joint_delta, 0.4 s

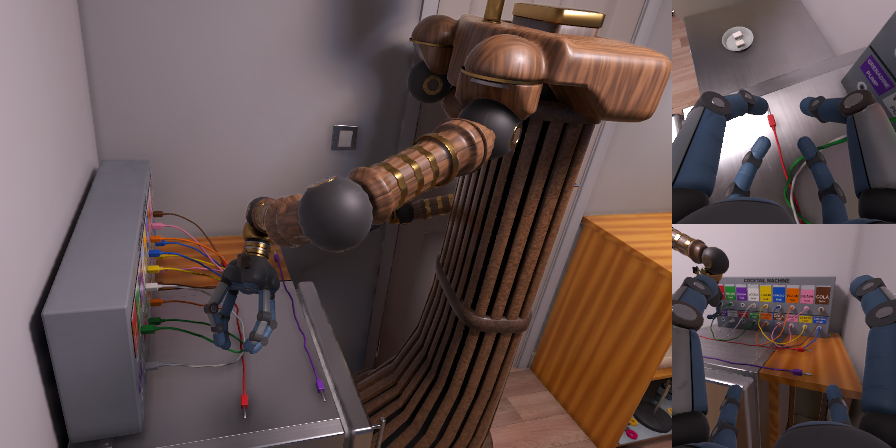R joints 5 -59 10 126 134 -52 4, 318 -180 155, 88 45 17, 44 -59 -68, 195, tips 0 -110 179, 109 0 179, 0 109 179, -109 0 179. L joints 47 85 -121 119 51 -110 -67, 563 392 128, 13 72 -68, 78 35 52, 61, tips 0 41 179, 40 0 179, 0 -40 179, -41 0 179. Torso joints 442. Base. Camera 485 1170 810, -11 -88 -45, -99 7 10

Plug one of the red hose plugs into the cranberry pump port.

R500500500498500499499500t500500500i500500500m500500500r500500500 L468518464426616552608500t500500500r500500500 B500500500
